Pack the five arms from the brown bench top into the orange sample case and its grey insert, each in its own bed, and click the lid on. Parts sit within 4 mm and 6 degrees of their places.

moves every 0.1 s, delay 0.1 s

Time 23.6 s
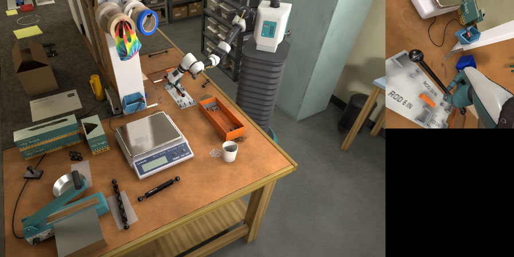C544 R468759623492590543412514454000t515535625i516556626m506544566r490541559l478540553e544730671

hold
R502497501500500501500
hold
hold
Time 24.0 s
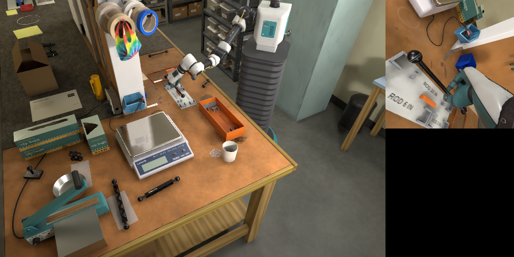C544 R468759623491590543412513454000t515535625i516556626m506544566r490541559l478540553e545730671

R502514501501502500500
R502529502502503501500
R502535502502503501500
R501528501
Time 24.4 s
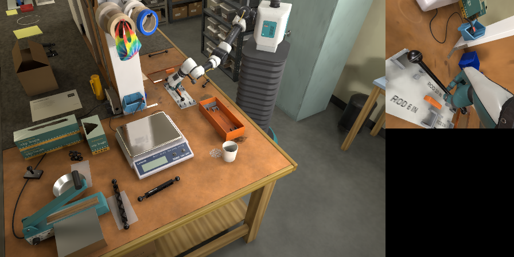C544 R468769623492589545411514457000t515535625i516556626m506544566r490541559l478540553e546732671

R501520501
R502514501
R502506501
hold
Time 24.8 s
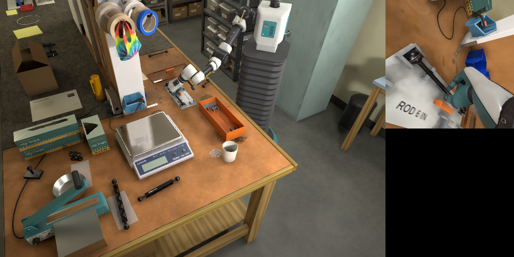C544 R468776623492589546410514458000t515535625i516555626m506544566r490541559l478540553e547732671

hold
hold
hold
R501499500
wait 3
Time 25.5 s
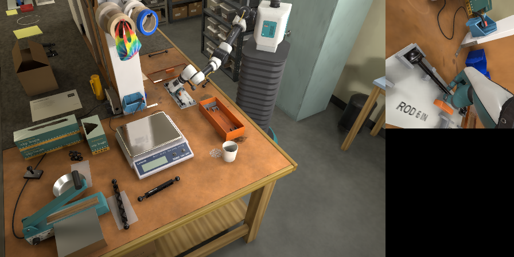C544 R468776623492589545410514458000t515535625i516555626m506544566r490541559l478540553e547732671

Rt500503499i500497499
Rt501500500i501500500
Rt500498500i500502500
Rt500496500i499505500
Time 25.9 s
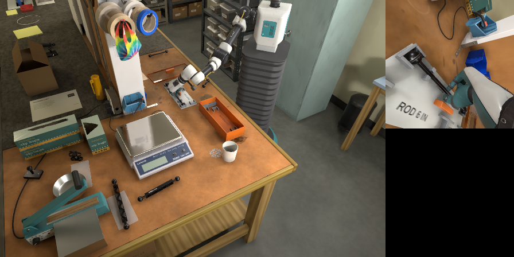C544 R468776623492589545410514458001t515533625i517555626m506544566r490541559l478540553e547732671

Rt500496500i499508500m500500502r500500502l500500502
Ri499508500m500499503l500499504
Rt500500499i499508500m500498504
Rt500501499m500499504r500500502l501499503
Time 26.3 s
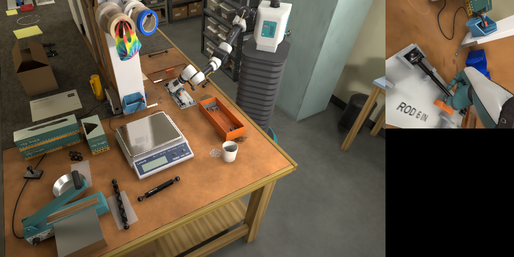C544 R468776623492589545410514458006t515531625i516561625m506543570r490541561l478539557e547732671

Ri499505501m500500502r500500502
Rt500501500m500501503r500499504l501500502
Rt500505499i500497499m500501501r500499502l500501500
Ri501496499m500501498r500500499l500501498
Rm500500497r500500497
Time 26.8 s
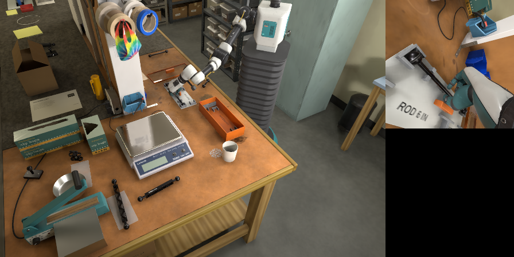C544 R468776623492589545410514458003t515534624i515563625m506543573r490540565l479539558e547732671

Rm500500497r500500497l500500498
R502496501i500499500m500500497r500500497l500500498
R501484500l500501498
R500470500500499500500t501502500i500499500m500501498r500501498l501501498
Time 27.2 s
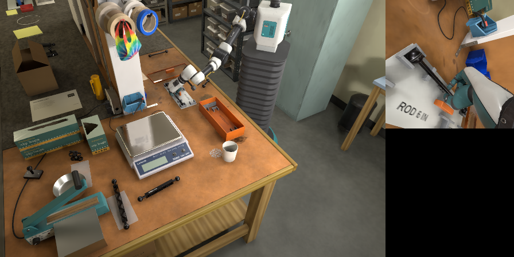C544 R468775623492589546410514458001t515536623i516560624m507543568r490540561l478540555e547732671

R500459500500497500500t500500501i499500500
R501459501500493501500t500499500
R503470501499488502500t499495501i499503501m500500503r500499503l500499502
R504482502499484502500
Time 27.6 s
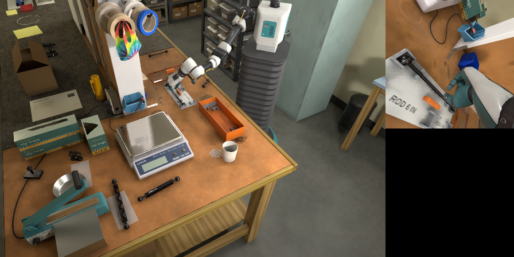C544 R467761623488589544413513452001t515536623i516560624m507544567r490541559l479541554e545732672

R504489503499482502500t500496501
R503489502499482502500m500500502r500500502l500500502
R503490502499482502500m500500502r500500502
R504490502498482502500l500500502
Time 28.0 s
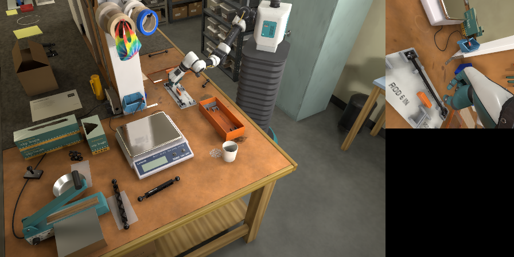C544 R468756623475589538428510431006t515532624i515562625m507544571r490540563l478540557e544738680

R504489503498482502500m499500502r500500502l500500502
R504489503499482502500m499500502
R503490503499483501500r500500502
R503491502499483501500m500500502l501499501
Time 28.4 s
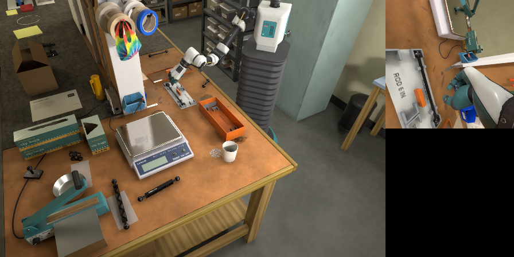C544 R468753623464588529448506415006t515532624i515562625m506544573r490540565l478540559e542741688

R502489502498482502500
R503489503498482502500
R503489504498482502500
R503490503498482502500
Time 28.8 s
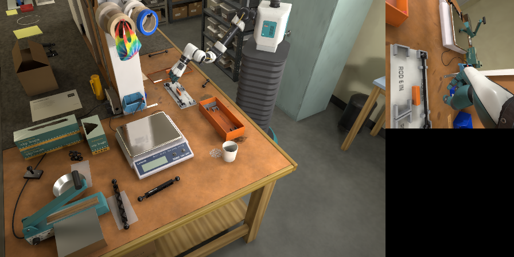C544 R469749624456588517471503404006t515532624i515562625m506544574r491540566l479539560e537741697

R503490503498482502500
R503490502499483502500
R502493502499489501500
R502496501
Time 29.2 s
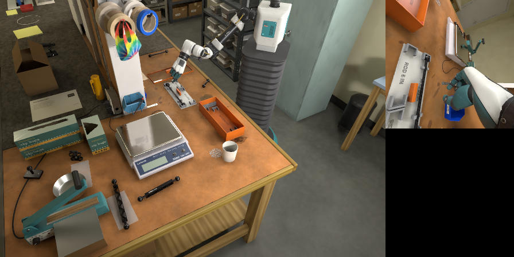C544 R469746624450587504495501400006t515532625i515562625m506544574r491540566l479539560e532739705

hold
hold
hold
B499499498
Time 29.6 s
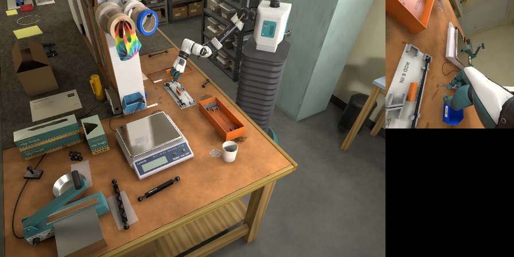C544 R469746624450587503496501400006t515532625i515562625m506544574r491540566l479539560e531738705

B497494491
B494488480
B491482469
B488476459
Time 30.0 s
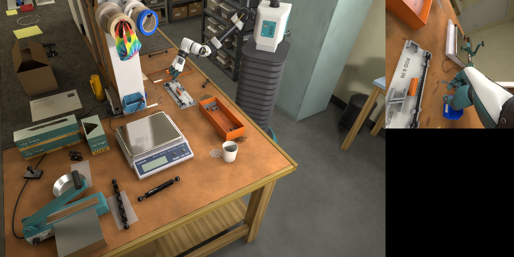C544 R464746633450587505492501400006t515532624i515562625m506544574r491540566l479539560e528738715

B485471451
B482467445
B481465440
B480464437
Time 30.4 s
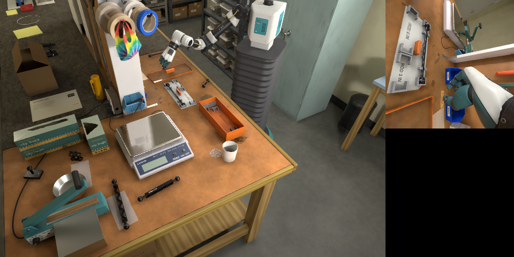C544 R446746671452587512477501403006t515532624i515562625m506544574r491540566l479539560e521738744

B479463435
B479463436
B481465440
B483468445
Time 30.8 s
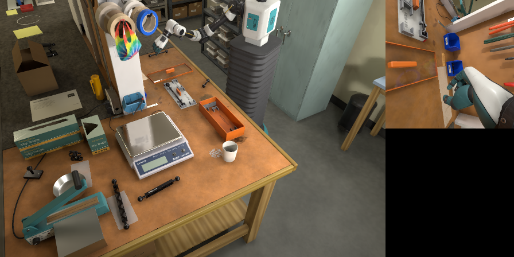C544 R432746721455587521459501409006t515532625i515562625m506544574r491540566l479539560e520738777

B485472452
B488476460
B491482470
B494489480
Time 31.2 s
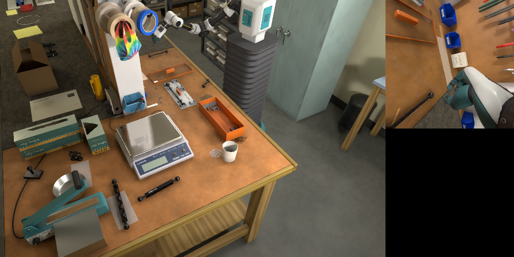C544 R428746758458587526448500415006t515532625i515562625m506544574r491540566l479539560e522739799

B497495491
hold
hold
hold
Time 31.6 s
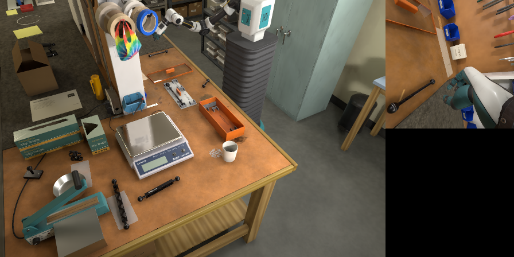C544 R428745764459587527446501416006t515532624i515562625m506544574r491540566l479539560e522739802

hold
hold
hold
hold
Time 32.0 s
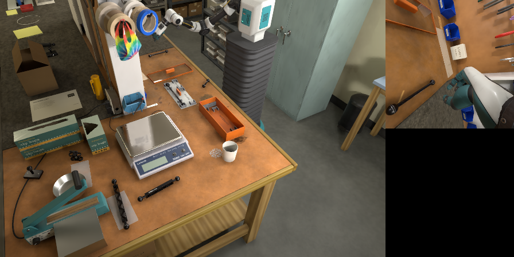C544 R427746764459587528445501416006t515532625i515562625m506544574r491540566l479539560e522738802

hold
R502501500500492501500t500495500i500505500
R503504502500485502500t500493500i500507500
R504505504500482503500
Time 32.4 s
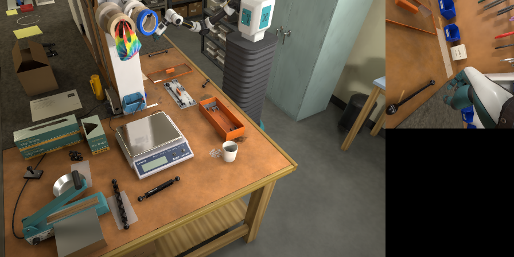C544 R427747764456586525452501413010t515529625i515564625m506544575r491540566l479539560e523737807

R504504503500481503500
R504504502500481503500
R503504502499481503500t500499500
R503505502499481502500
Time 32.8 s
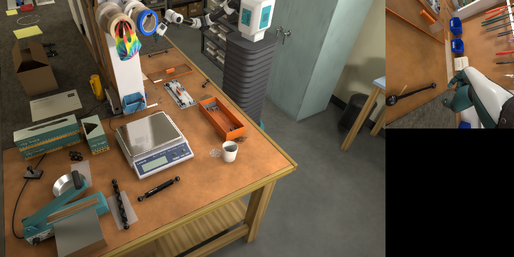C544 R428749765448584512476499403016t515525624i515569625m506544575r491540566l479539560e524733818

R503505502500480502500
R502505502500481502500
R502505503500481503500
R502505502500481503500
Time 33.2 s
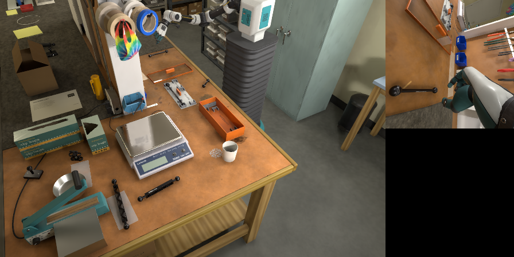C544 R429752765444583497503499400017t515524624i515569625m506544575r491540566l479539560e523728823

R503505502500480503500
R502505502500481502500
R502505503500481502500
R502505502500481502500
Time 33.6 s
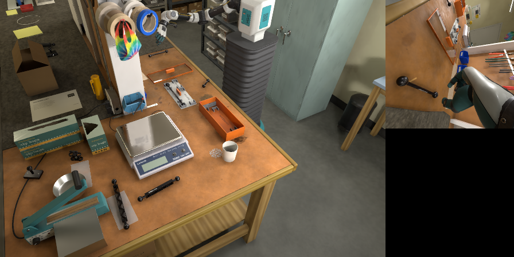C544 R429755766443580481530499405017t515524624i515569625m506544575r491540566l479539560e520725822

R502504502500482502500
R503502500500488502500
R502500499500495501500
R502499500
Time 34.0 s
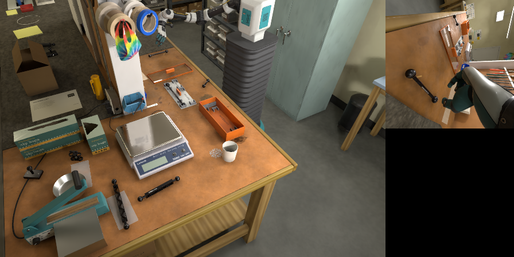C544 R429756766446579470549500413017t515524624i515569625m506544575r491540566l479539560e518724819

hold
hold
hold
R501510500
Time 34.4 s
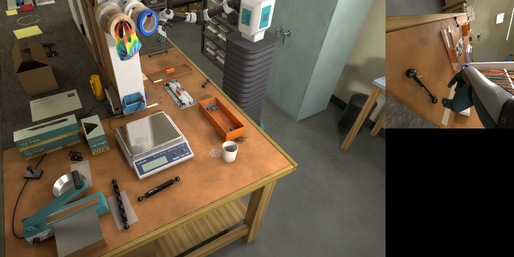C544 R429757766446579470550500413017t515524624i515569625m506544575r491540566l479539560e518724818

R501522500500501500500
R502532500
R502532500
R502527500
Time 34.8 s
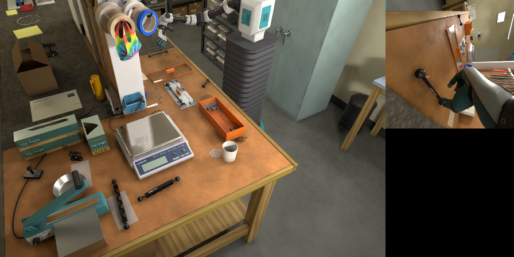C544 R429768766446579470549500413017t515524624i515569625m506544575r491540566l479539560e519728816

R501519499
R501513499
R502511499
R502506500
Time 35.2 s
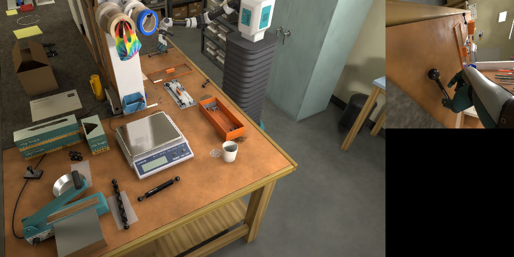C544 R429776766446579470549500413017t515524624i515569625m506544575r491540566l479539560e519730813

hold
hold
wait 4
R502497500
hold
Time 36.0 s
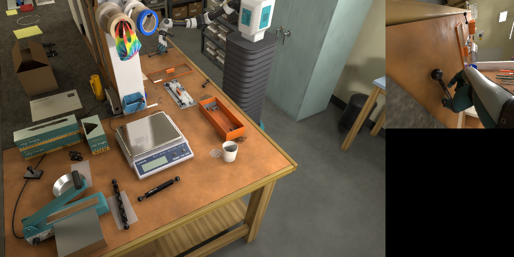C544 R429776766446579470549500413017t515524624i515569625m506544575r491540566l479539560e519730813

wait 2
Rt500506500i499496500
R502499499
Ri500496500
Rt500505500i500495500
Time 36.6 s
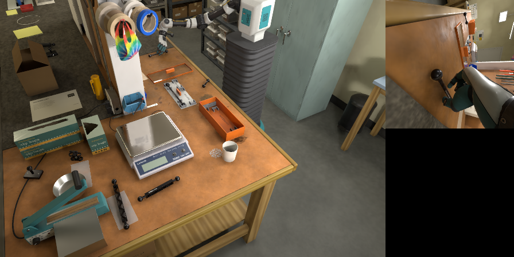C544 R429776766446579470549500413011t515529625i515566625m506544575r491540566l479539560e519730813

Rt500504500
Rt500504500i500495500
Rt500505500i501495500
Rt500505500i501495500
